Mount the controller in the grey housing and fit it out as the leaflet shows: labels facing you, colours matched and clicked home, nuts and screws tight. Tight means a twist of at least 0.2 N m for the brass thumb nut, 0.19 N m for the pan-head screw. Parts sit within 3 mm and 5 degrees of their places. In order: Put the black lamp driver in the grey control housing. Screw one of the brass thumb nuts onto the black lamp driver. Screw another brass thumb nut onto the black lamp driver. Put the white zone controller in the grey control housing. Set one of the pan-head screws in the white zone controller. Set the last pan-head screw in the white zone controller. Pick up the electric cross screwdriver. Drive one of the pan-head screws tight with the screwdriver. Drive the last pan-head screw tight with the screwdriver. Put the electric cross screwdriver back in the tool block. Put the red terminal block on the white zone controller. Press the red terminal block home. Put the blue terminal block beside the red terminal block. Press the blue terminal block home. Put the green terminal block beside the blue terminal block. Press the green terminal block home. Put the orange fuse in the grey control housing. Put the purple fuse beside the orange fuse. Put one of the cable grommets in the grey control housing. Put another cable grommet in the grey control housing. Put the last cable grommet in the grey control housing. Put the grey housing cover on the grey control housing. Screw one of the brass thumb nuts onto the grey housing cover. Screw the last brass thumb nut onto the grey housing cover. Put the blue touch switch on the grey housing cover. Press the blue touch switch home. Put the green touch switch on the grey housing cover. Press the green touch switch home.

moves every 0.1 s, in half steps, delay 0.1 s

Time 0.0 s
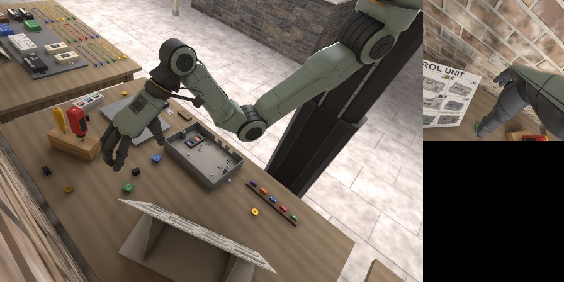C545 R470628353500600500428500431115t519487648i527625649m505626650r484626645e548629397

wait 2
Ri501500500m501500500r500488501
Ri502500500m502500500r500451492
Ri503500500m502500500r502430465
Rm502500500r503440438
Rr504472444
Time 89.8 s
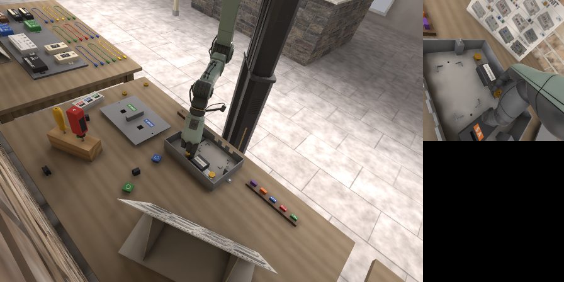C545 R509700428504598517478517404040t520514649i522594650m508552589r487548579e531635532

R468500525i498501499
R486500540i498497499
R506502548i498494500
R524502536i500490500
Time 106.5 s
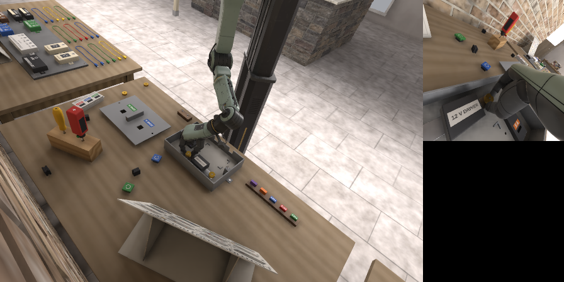C545 R504702424492600502401492515008t519537649i522573650m508554576r487551567e528636507

R500500492500502500500t501500500
Rt502500500i501500500
Rt502500500i500501500
Rt503496499i500505499m500499503r500499502
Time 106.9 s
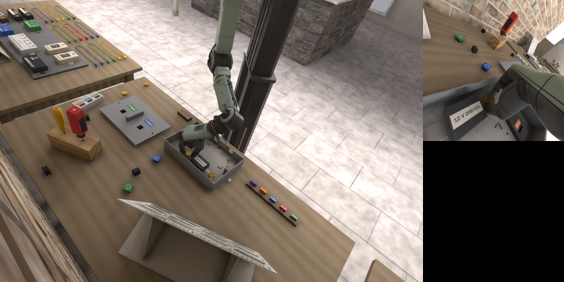C545 R504702423493600502402492517012t517534649i522576650m508554576r487551567e528636506

Rt503494499i498508499m500498508r500499506
Rm500498509r500497508
R500500498i499503500m499499509r500498508
Rt503497501m500500503r500499506
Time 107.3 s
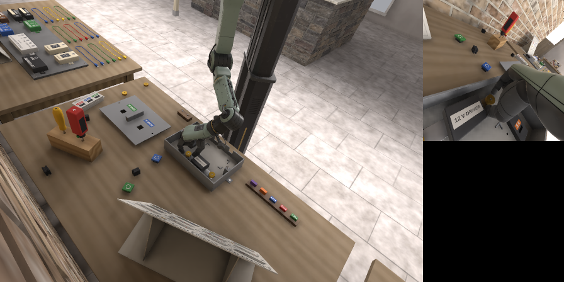C545 R504702423493600502402493517019t519530648i520583649m508552583r487550573e528636506

R502498500m500500503r500500504
R502474500m500500503
R502444498
R500434500t499501500
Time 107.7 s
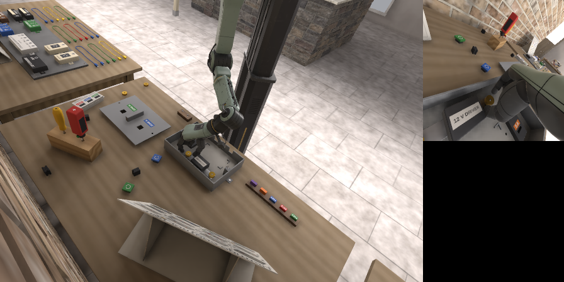C545 R504699423493600501402493516021t521527648i520583649m508552588r487548579e528636506

R500440502t498502500m500501501
R498464502
R500488500
hold
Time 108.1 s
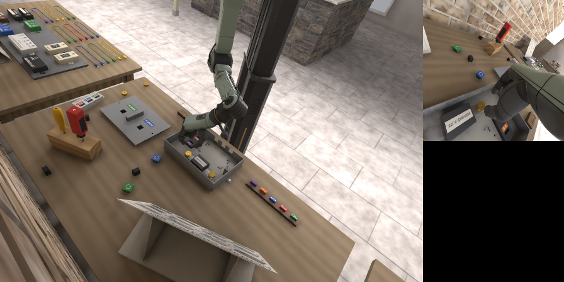C545 R504687423493600501402493516020t520529649i520583649m508552590r487548579e528636507

hold
hold
Rt500498501i500504502m500500503
Rt499486502i500516503m499501518
Rt500473502i503529502m497522545
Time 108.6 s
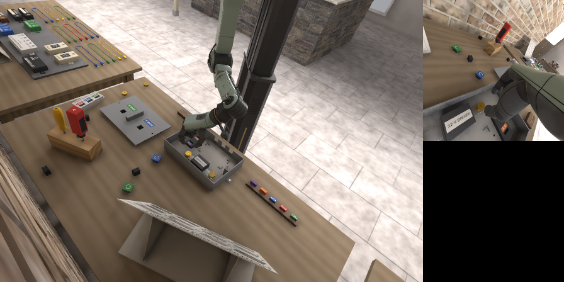C545 R504687423493600502402493516021t520529649i520585650m508553590r487548579e528636507

Rt501468499i507533498m496557554
Rt501471497i509524497m501569539
Ri508513497m503544515
Ri504505499m503524501
